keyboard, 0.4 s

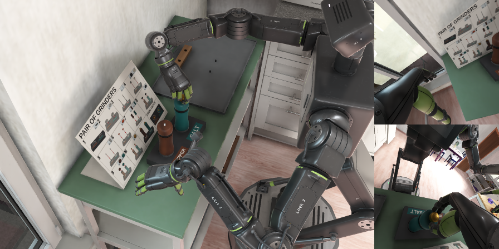R -23 1090 993, -1 100 0, 67 1 -75, 28, tips 15 25 124, 24 68 126, 6 69 125, -10 41 66, -21 39 59. L -77 1060 600, 0 100 0, 97 0 -23, 96, tips 15 12 123, 21 -106 124, 4 -106 125, -13 -107 122, -28 -104 102. Base. Camera 2085, 0 78 62, 100 0 0

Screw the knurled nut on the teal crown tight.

R> e12 x6 thumb 0 1 0 index 0 -2 0 middle 0 -1 0
